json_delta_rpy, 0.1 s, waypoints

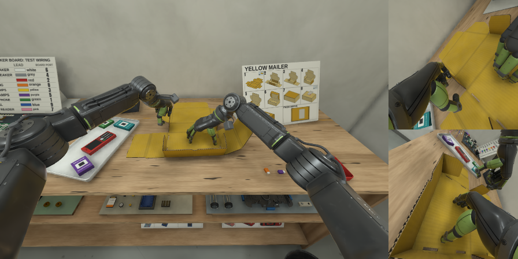R 588 -34 15, 2 1 -100, 15 99 2, 94, tips 14 -9 124, 21 99 126, 4 100 124, -13 100 122, -28 99 105. L 669 130 70, 0 3 -100, -96 29 1, 29, tips 16 -16 107, 16 -78 107, 6 -44 74, -10 -40 66, -21 -39 60. Base. Head 0 39. Camera 105 0 472, 78 0 -63, 0 -100 0

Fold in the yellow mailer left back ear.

{"right": {"position": {"x": -2.8, "y": -3.0, "z": -21.7}, "rotation": {"roll": -1.2, "pitch": 1.0, "yaw": 0.2}, "grip": 0.93, "thumb": {"thumb_x": 1.2, "thumb_y": 3.3, "thumb_z": 0.9}, "index": {"index_x": 0.2, "index_y": 0.5, "index_z": -0.1}, "middle": {"middle_x": 0.2, "middle_y": -1.3, "middle_z": 1.2}, "ring": {"ring_x": 0.0, "ring_y": -0.1, "ring_z": 0.0}, "little": {"little_x": -0.5, "little_y": 1.8, "little_z": -0.7}}, "left": {"position": {"x": 5.8, "y": 9.6, "z": 6.9}, "rotation": {"roll": 0.4, "pitch": -5.5, "yaw": -7.5}, "grip": 0.30, "thumb": {"thumb_x": -0.7, "thumb_y": 0.0, "thumb_z": 0.3}, "index": {"index_x": 0.0, "index_y": -0.4, "index_z": 0.1}, "middle": {"middle_x": 0.0, "middle_y": 0.9, "middle_z": 0.5}, "ring": {"ring_x": -0.5, "ring_y": 0.4, "ring_z": 0.1}, "little": {"little_x": 0.3, "little_y": 0.0, "little_z": 0.1}}, "base": {"forward": -0.1, "left": 0.0, "turn_left": 0.0}, "head": {"pan": 0.8, "tilt": 0.6}}
